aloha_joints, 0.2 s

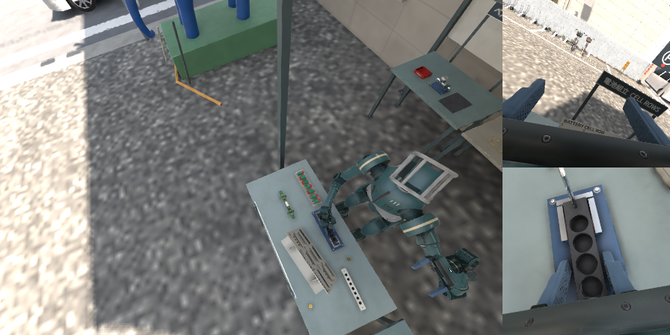R joints 22 11 -40 89 -128 75 -53, 409 41 26, -2 62 -79, 100 2 0, 46. L joints 33 77 47 134 76 -93 -130, 316 400 646, 99 8 -7, 9 -96 28, 110. Torso joints 465. Base. Camera 879 149 1743, -5 -45 -89, -93 34 -12
[0.577, 1.343, 0.825, 2.335, 1.332, -1.628, -2.265, 1.00, 0.380, 0.184, -0.701, 1.554, -2.233, 1.318, -0.926, 0.41, 0.465, 0.000, 0.000, 0.000]

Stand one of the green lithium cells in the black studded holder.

[0.577, 1.344, 0.825, 2.336, 1.332, -1.628, -2.265, 1.00, 0.392, 0.199, -0.694, 1.601, -2.221, 1.354, -0.894, 0.41, 0.465, 0.000, 0.000, 0.000]
